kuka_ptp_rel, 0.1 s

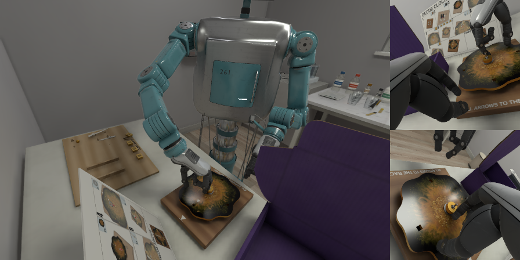R joints 65 14 -63 52 87 -63 -60, 562 -57 860, 0 0 -100, 11 99 0, 27, tips 15 18 125, 15 76 126, 7 44 74. L joints 9 14 -23 117 10 -60 25, 473 94 877, 21 -30 -93, -96 12 -25, 5, tips 15 -32 124, 16 -61 125, 6 -44 75. Torso joints 339. Base. Camera 953 16 1288, -85 -18 -50, -24 97 5

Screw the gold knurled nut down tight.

R: PTP_REL {A1 -0.54, A2 0.87, A3 -0.16, A4 2.11, A5 -0.46, A6 0.23, A7 1.26}
R: GRIP(26.0)
R: SET_index({index_x -0.1, index_y -0.5, index_z -1.0})
L: GRIP(5.5)
